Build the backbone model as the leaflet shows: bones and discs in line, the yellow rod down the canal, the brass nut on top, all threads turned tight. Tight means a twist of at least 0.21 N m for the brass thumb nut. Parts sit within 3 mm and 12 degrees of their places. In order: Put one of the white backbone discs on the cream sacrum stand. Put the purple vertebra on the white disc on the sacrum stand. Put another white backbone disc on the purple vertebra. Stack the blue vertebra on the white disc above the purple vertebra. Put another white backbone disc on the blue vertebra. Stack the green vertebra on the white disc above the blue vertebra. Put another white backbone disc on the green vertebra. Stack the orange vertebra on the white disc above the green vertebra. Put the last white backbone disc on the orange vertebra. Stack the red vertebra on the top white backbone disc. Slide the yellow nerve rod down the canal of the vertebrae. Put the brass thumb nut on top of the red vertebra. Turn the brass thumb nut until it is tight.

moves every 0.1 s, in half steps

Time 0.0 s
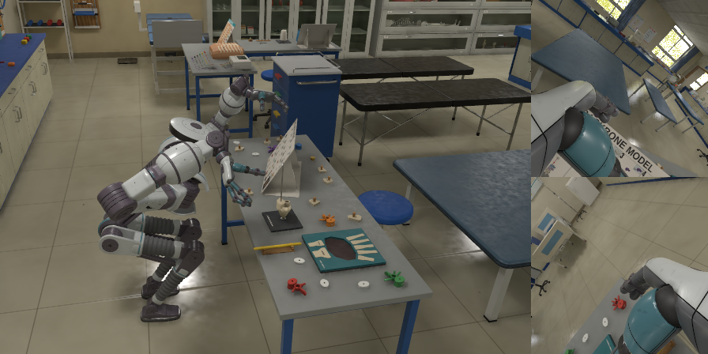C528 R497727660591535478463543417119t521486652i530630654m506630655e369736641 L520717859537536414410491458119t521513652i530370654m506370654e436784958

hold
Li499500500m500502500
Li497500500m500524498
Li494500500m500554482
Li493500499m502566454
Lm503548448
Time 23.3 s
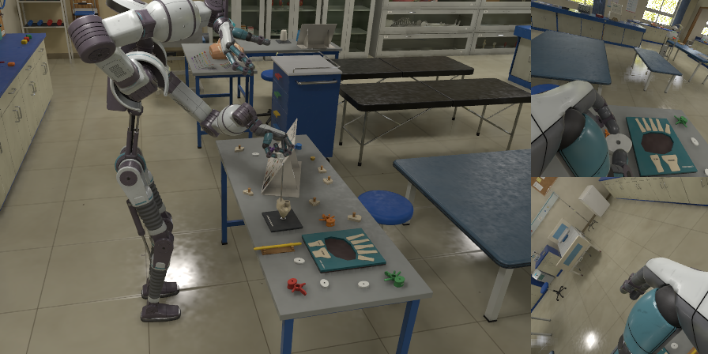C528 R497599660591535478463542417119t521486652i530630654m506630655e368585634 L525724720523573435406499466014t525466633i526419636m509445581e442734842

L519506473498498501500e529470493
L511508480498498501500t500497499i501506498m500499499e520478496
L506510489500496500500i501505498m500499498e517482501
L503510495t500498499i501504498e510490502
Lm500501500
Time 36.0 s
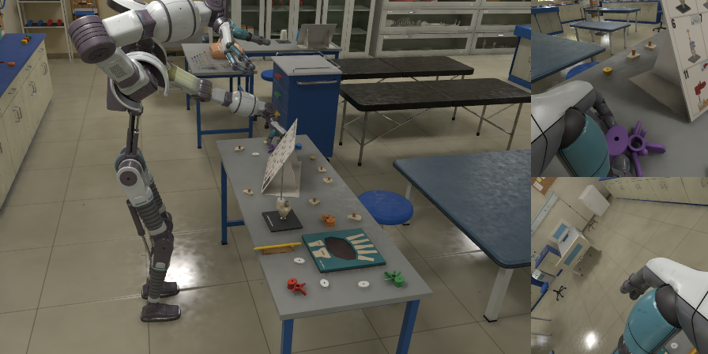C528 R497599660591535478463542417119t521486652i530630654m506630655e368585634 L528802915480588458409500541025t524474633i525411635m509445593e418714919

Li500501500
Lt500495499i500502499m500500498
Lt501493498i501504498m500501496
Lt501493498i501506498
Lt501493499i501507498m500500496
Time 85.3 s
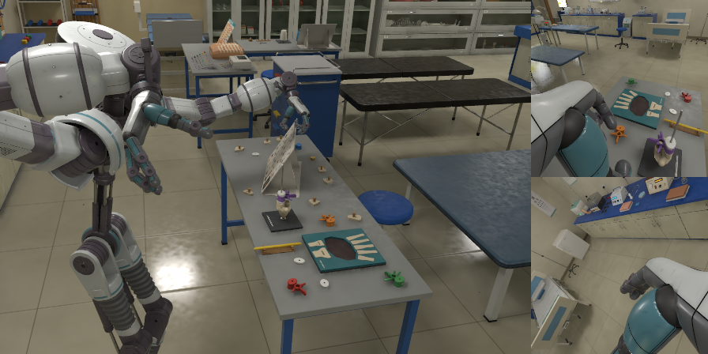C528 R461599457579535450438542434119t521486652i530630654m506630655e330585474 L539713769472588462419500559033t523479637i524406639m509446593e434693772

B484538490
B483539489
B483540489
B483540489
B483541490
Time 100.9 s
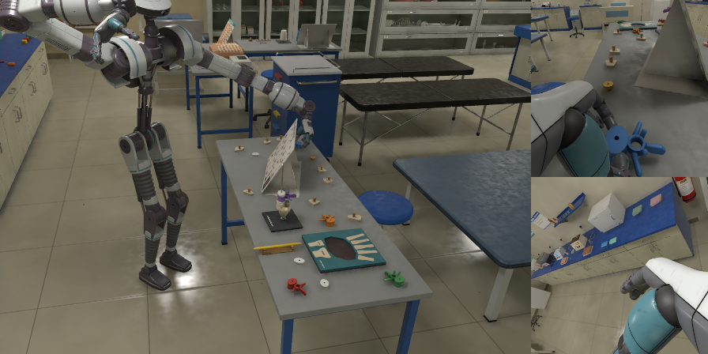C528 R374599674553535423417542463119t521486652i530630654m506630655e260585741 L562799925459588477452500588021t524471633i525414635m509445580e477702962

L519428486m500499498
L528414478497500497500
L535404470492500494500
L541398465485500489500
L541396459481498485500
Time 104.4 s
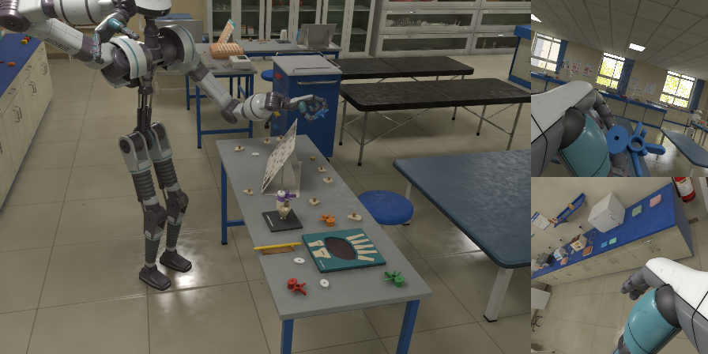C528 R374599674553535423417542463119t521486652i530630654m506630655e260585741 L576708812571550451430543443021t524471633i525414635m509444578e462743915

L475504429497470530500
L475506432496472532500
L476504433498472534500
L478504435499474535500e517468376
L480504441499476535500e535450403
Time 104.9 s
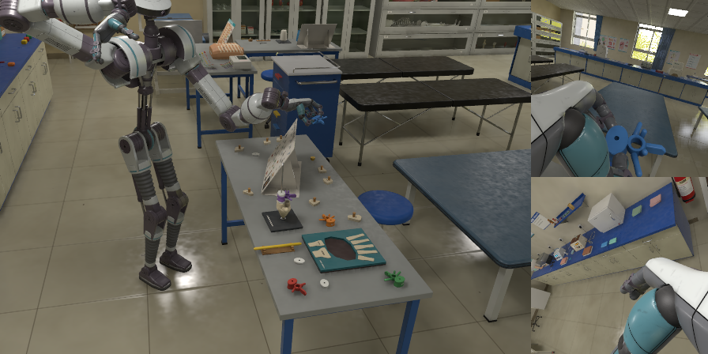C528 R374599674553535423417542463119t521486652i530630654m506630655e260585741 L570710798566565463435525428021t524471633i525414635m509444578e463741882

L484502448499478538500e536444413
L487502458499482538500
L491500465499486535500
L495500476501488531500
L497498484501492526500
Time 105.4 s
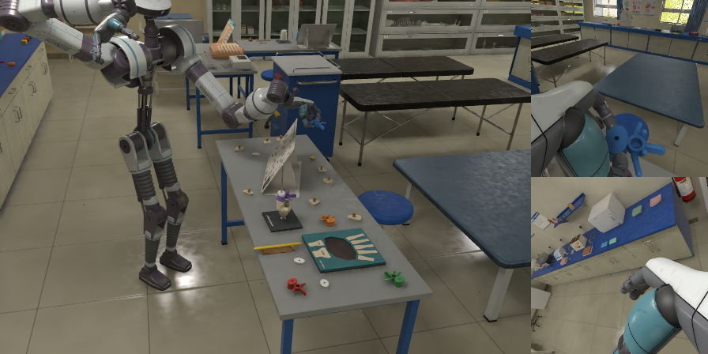C528 R374599674553535423417542463119t521486652i530630654m506630655e260585741 L566711788549582470442505419021t524471633i525414635m509444578e469730862

L499496493500494516500
L500500500501498507500
hold
hold
hold
hold
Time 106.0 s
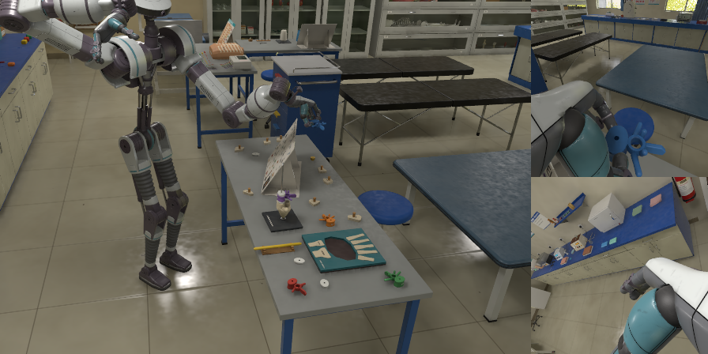C528 R374599674553535423417542463119t521486652i530630654m506630655e260585741 L566711788544585472444501417021t524471633i525414635m509444578e469727859

hold
B500498501
B500497502
B500496502
B500495503
B500493503
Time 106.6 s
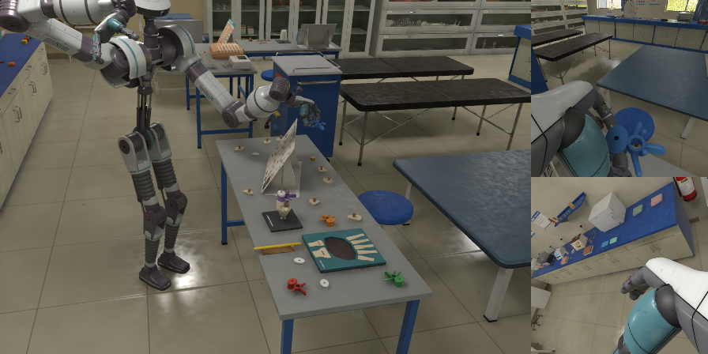C528 R374599673553535423418542462119t521486652i530630654m506630655e260585739 L566711788544585472444501417021t524471633i525414635m509444578e469727858

B500492504
B501491505
B501490506
B501489506
B500488506
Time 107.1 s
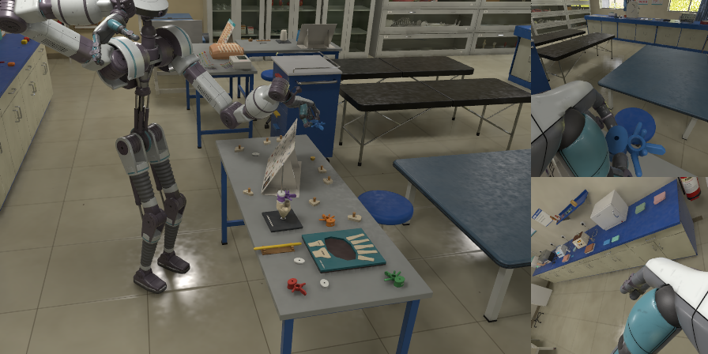C528 R375599669555535424418542461119t521486652i530630654m506630655e260585733 L565711787544585473446501416021t524471633i525414635m509444578e467727856

B500487507
B500485508
B501484508
L499500498 B501483509
B501482510
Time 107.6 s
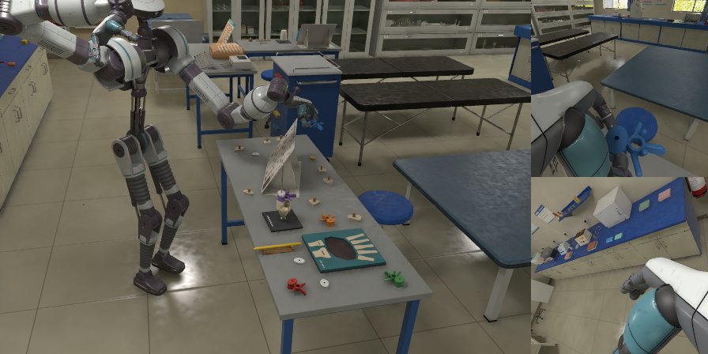C528 R376599663557535425419542459119t521486652i530630654m506630655e260585724 L563711786545585474448501415021t524471633i525414635m509444578e463727852

B501481511
B501480511
B501479511
B501478512
B501477512
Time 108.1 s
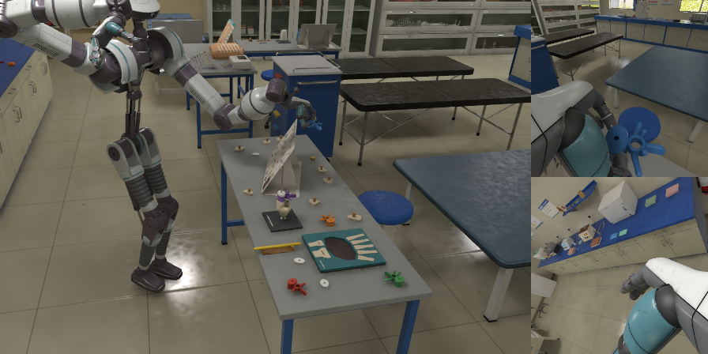C528 R379599655559535428421542456119t521486652i530630654m506630655e260585711 L561711785546585476451501413021t524471633i525414635m509444578e458727847

B501476513
B501475513
B501474514
B501472515
B501471515
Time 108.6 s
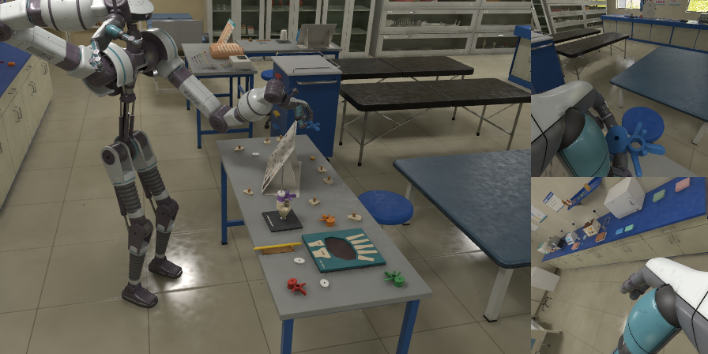C528 R383599645563535431423542452119t521486652i530630654m506630655e261585696 L558711784547585478455501411021t524471633i525414635m509444578e453727841

B501471516
B501470516
B502469517
B502468517
B502468517
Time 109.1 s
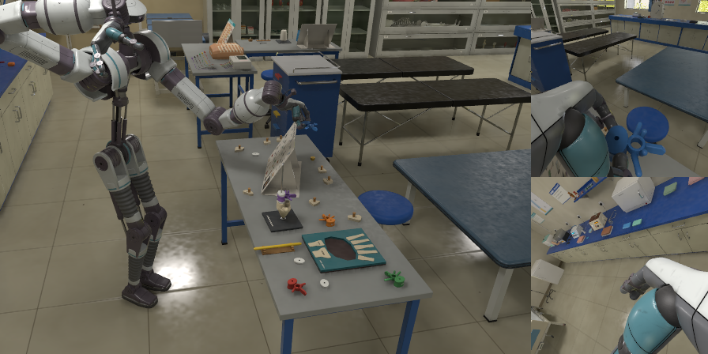C528 R388599633567535434426542448119t521486652i530630654m506630655e264585677 L555711782548585481461501408021t524471633i525414635m509444578e447727833

B501467518
B501466518
B502465519
B502464519
B502463520
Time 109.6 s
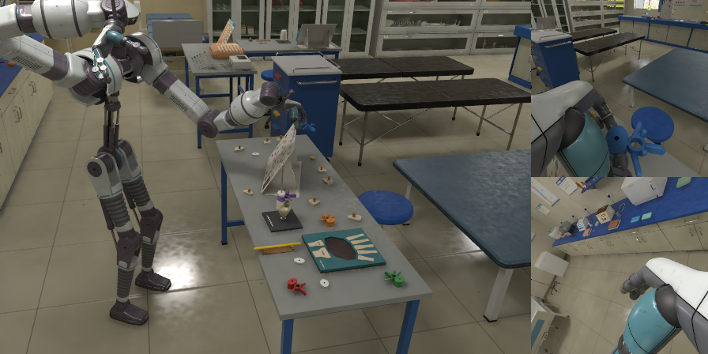C528 R394598620571535439429542443119t521486652i530630654m506630655e268585656 L551711779550585484467501406021t524471633i525414635m509444578e440727823

B502463520
B502462521
B502461521
B502461521
B502460521
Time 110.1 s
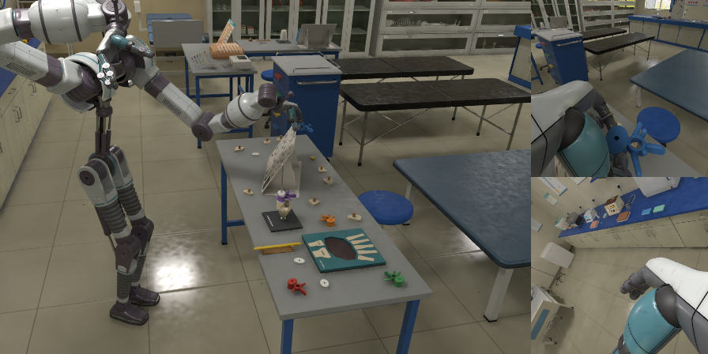C528 R402599608574535443433542439119t521486652i530630654m506630655e274585633 L548711777550585487473501404021t524471633i525414635m509444578e434727812

B502460521
B502459522
B502459522
B502458523
Lt502494499 B502458523
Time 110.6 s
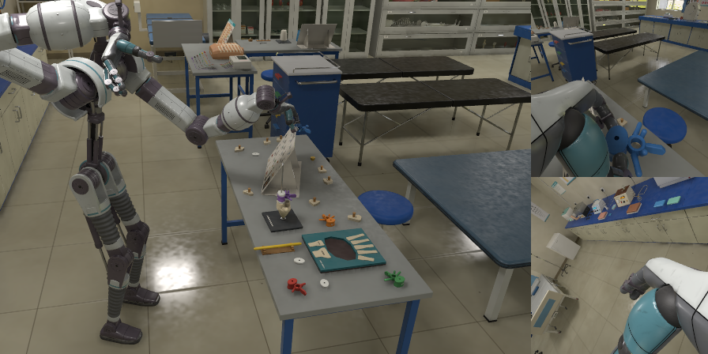C528 R413599592579535450439542433119t521486652i530630654m506630655e282585609 L544711772551585491481501402021t524471633i525414635m509444578e428727799

B502457523
B502457523
B503456523
B503456524
B503456524
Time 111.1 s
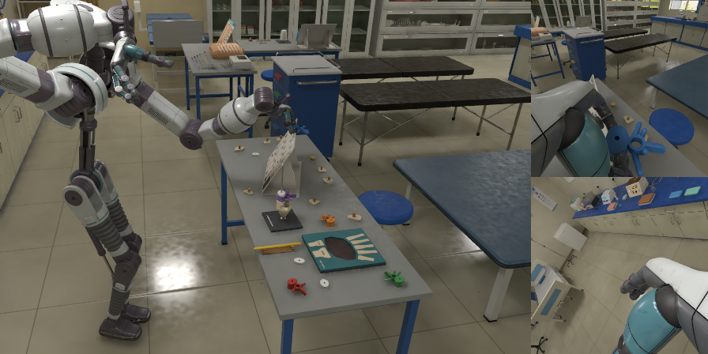C528 R424599578583535456444542429119t521486652i530630654m506630655e292585584 L541711768552585495489501401022t525471634i525414635m509444578e422727786

B502456524
B502455524
B502455524
B502455524
B502455524
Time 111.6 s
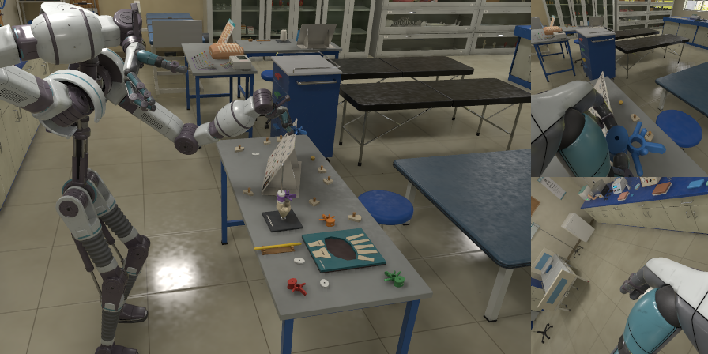C528 R437599564586535463450542424119t521486652i530630654m506630655e305585559 L537711764552585500497501400022t525471634i525414635m509444578e418727771

B503454524
B503454525
B503454525
B502455525
B502455524
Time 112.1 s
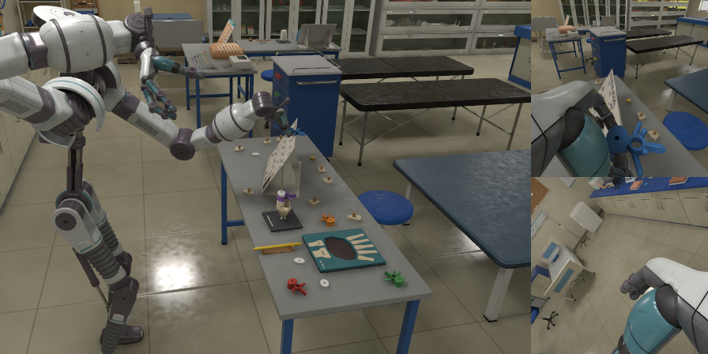C528 R452599551589535471457542420119t521486652i530630654m506630655e321585535 L535711759552585504506501400022t525471634i525414635m509444578e415727756

B502455524
B503454524
B503454524
B503455524
B502455525
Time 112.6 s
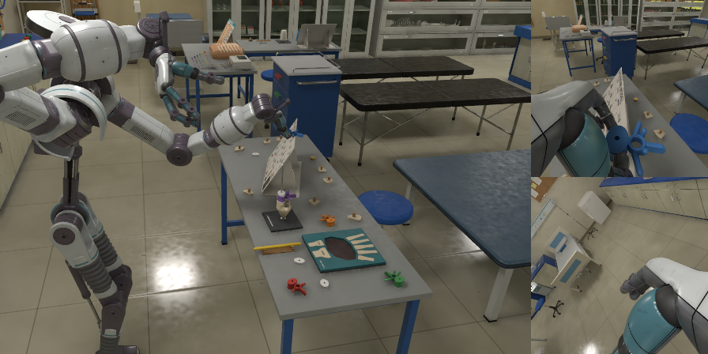C528 R467599540591535478464542417119t521486652i530630654m506630655e338585513 L532711754551585509514501401022t525471634i525414635m509444578e413727741

B502455525
B502455524
B502456523
B502456523
B503456524
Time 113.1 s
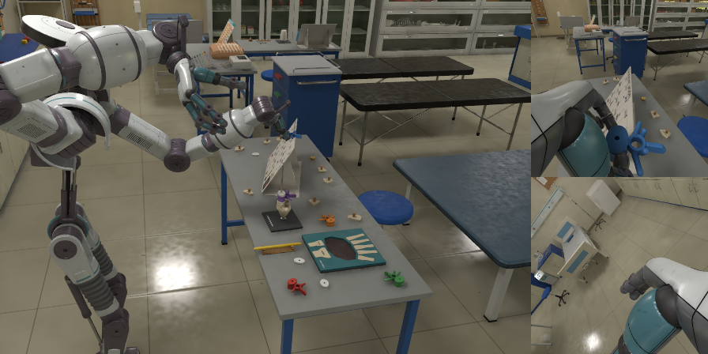C528 R481599531592535485470542414119t521486652i530630654m506630655e357585493 L530711749551585512521501402022t525471634i525414635m509444578e412727726

Lt500494498 B503456524
B503457523
B502458523
B502458523
B502458523
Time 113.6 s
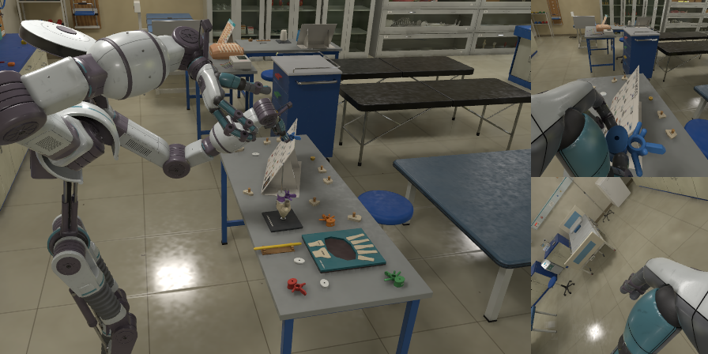C528 R500599522593535494478542412119t521486652i530630654m506630655e377585474 L529711744549585517530501405022t524471633i525414635m509444578e413727712

B502458522
B502459521
B502460521
B502461521
B502461521
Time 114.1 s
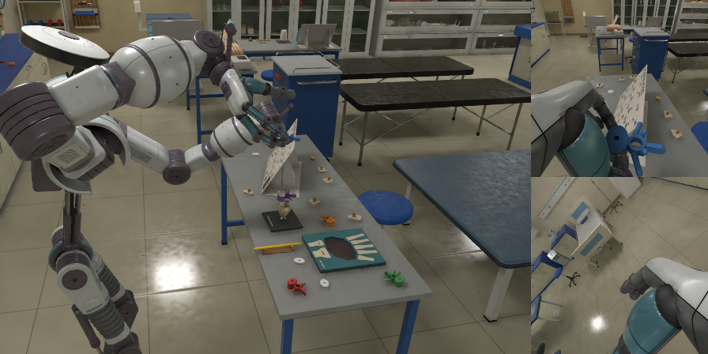C528 R514599516594535500484542411119t521486652i530630654m506630655e396585459 L528711739548585520537502407022t524471633i525414635m509444578e415727698

B502461521
B502462521
B502463520
B502464519
B502464519
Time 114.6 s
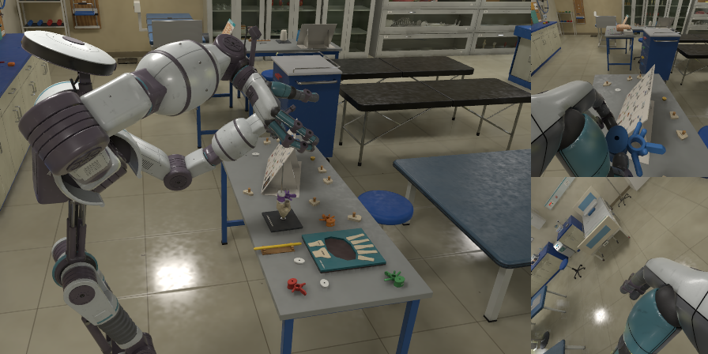C528 R531599511593535507491542410119t521486652i530630654m506630655e416585445 L527711734546585524544502410022t524471633i525414635m509444578e417727686

B502465519
B501466519
B501467518
B501468517
B502468517
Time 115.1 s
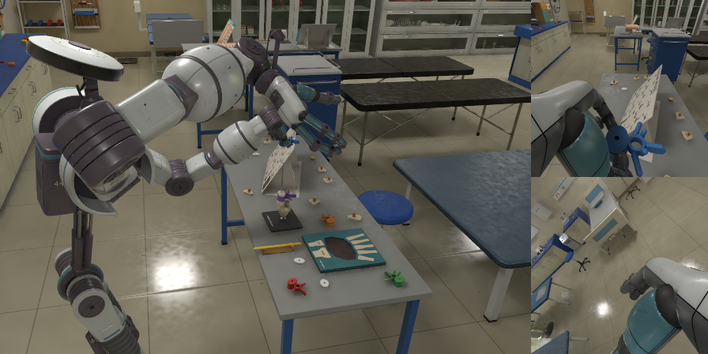C528 R544599507593535513497542409119t521486652i530630654m506630655e434585435 L526711730545585527549502413022t524471633i525414635m509444578e420727675

B502469517
B502470516
B501471515
B501472515
B501473515
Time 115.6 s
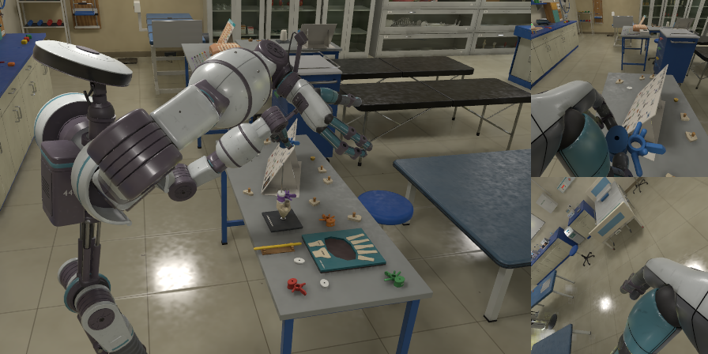C528 R557599505592535518502542409119t521486652i530630654m506630655e451585426 L527711726543585529554502416022t524471633i525414635m509444578e424727665

B501474514
B501475513
B501476513
B501477513
B501478512
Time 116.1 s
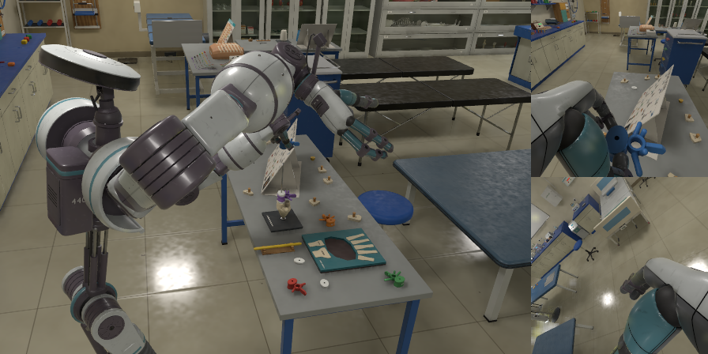C528 R567599504591535523506542410119t521486652i530630654m506630655e465585420 L527711723542585531558502419022t524471633i525414635m509444578e427727657

B501479511
B501480510
B501481510
B501482510
B501483509
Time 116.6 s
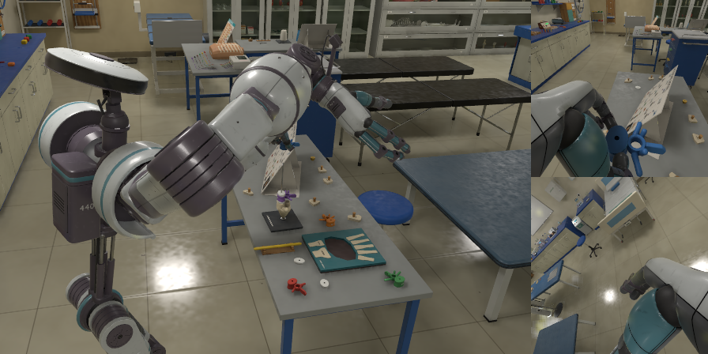C528 R575599503590535526509542410119t521486652i530630654m506630655e476585416 L527711721540585533561502421022t524471633i525414635m509444578e429727651

B500485508
B500486507
B500487507
B501488507
B501489506
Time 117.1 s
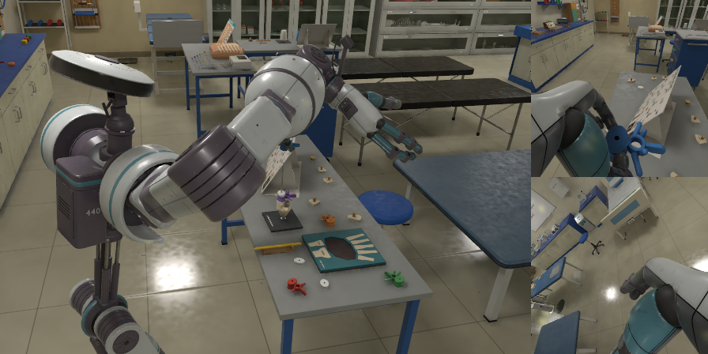C528 R581599502589535528512542410119t521486652i530630654m506630655e484585413 L527711719540585534563502422022t524471633i525414635m509444578e431727647

B501490505
B500491505
B500492504
B500494504
B500495502
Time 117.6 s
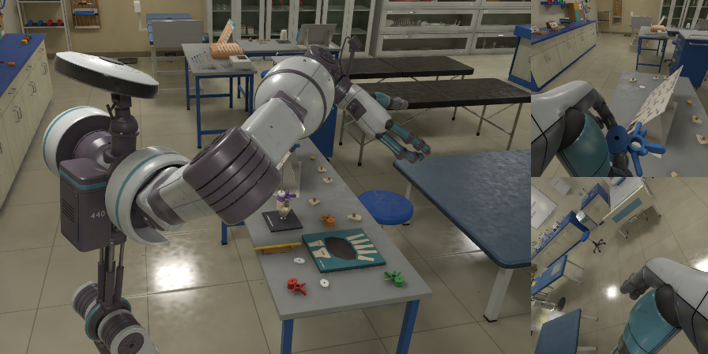C528 R585599502589535530513542410119t521486652i530630654m506630655e489585411 L527711718539585534564502423022t524471633i525414635m509444578e433727644

B500496502
hold
hold
hold
hold
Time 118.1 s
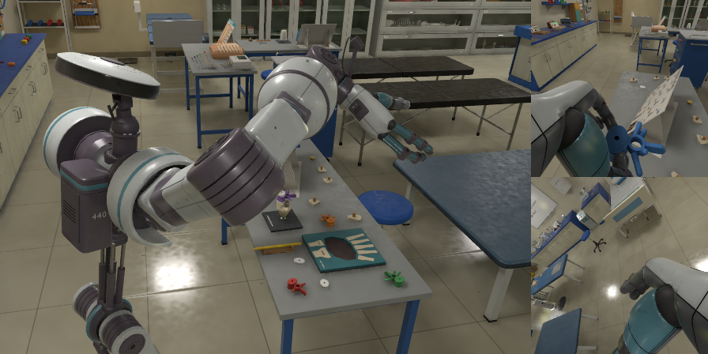C528 R586599502589535530514542410119t521486652i530630654m506630655e491585411 L527711718539585535565502424022t524471633i525414635m509444578e433727644

L505510493
L514522485500502500500
L523536477498504501500
L524540476498504501500
L522538476499506498500
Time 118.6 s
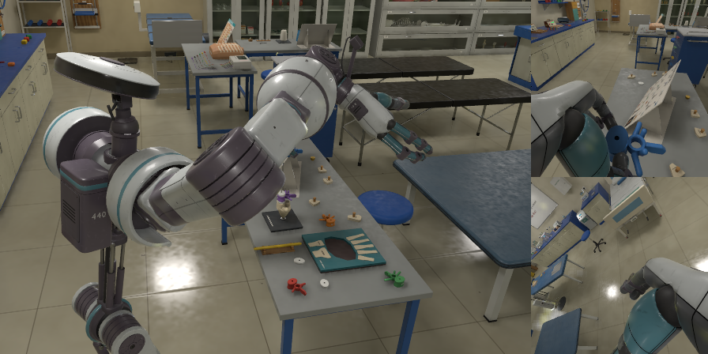C528 R586599502589535530513542410119t521486652i530630654m506630655e491585411 L530716715539586533563501423022t524471633i525414635m509444578e434729641

L517534477
L515526484502504499500
L516518491
L511510498500502500500
hold
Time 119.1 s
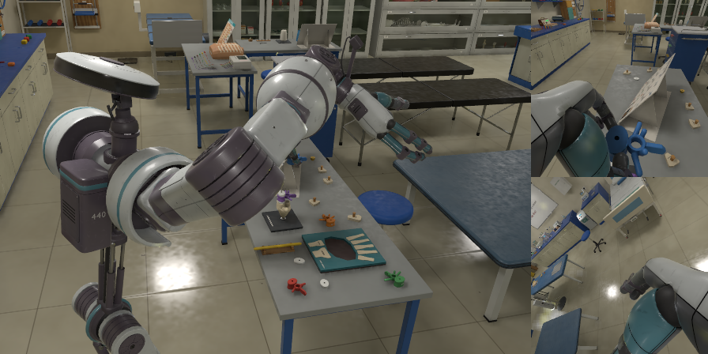C528 R586599502589535530514542410119t521486652i530630654m506630655e490585411 L535723711540586532561501421022t524471633i525414635m509444578e434732637

hold
hold
hold
L480498501
L459498501e467518510
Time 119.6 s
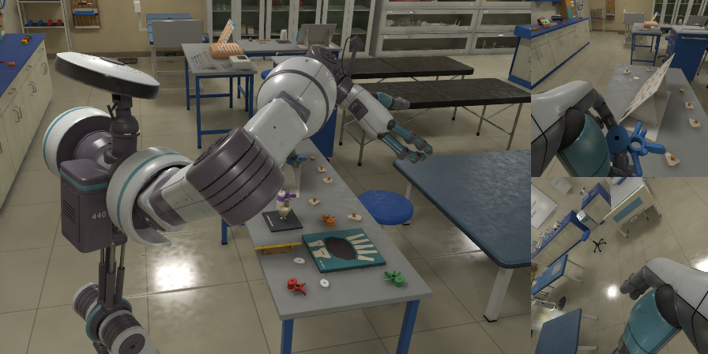C528 R586599502589535530514542410119t521486652i530630654m506630655e490585411 L533723711541586532561501420022t524471633i525414635m509444578e433732637

L437496504
L430496505
L433494505
L442496503
L456498501
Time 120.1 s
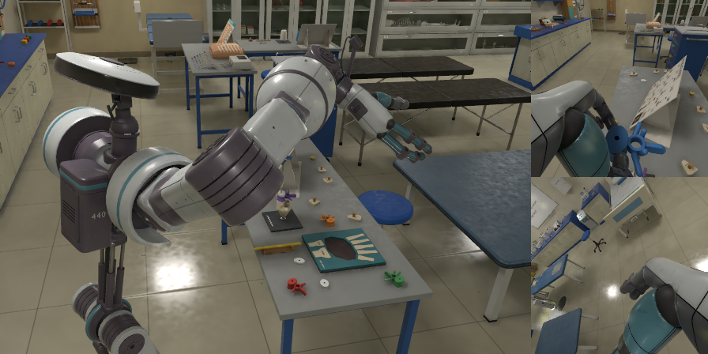C528 R585599502589535530514542410119t521486652i530630654m506630655e491585411 L517722712541585532560501420022t524471633i525414635m509444578e422738640

L467498502
L482498500
hold
hold
hold
L511502504
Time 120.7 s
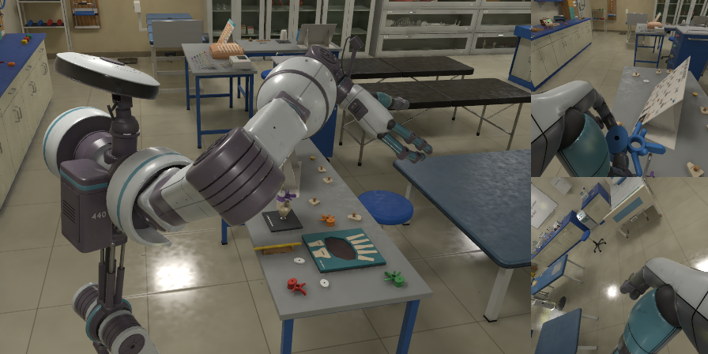C528 R586599502589535530514542410119t521486652i530630654m506630655e491585411 L514721712541586532561501420022t524471633i525414635m509444578e419740640

L523502509501500502500e514486507
L535502512e522480507
L540502516e528478508
L539506514498498501500
L535508512
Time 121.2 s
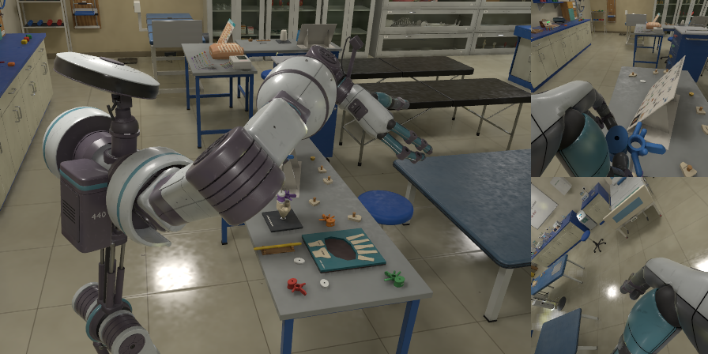C528 R586599502589535530513542410119t521486652i530630654m506630655e491585411 L522723715539586532561502421022t524471633i525414635m509444578e424736641

L529504509
L522508507501500502500
L517508507501498502500
L511508506
L507506502
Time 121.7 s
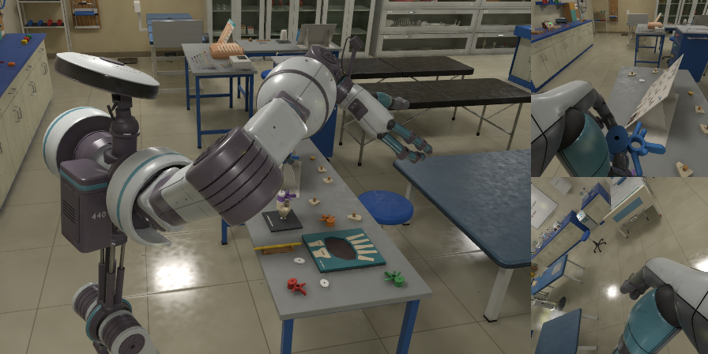C528 R586599502589535530513542410119t521486652i530630654m506630655e490585411 L527724717538587533562503422022t524471633i525414635m509444578e429733641

hold
hold
L497500500
Lt499494498
L497502500
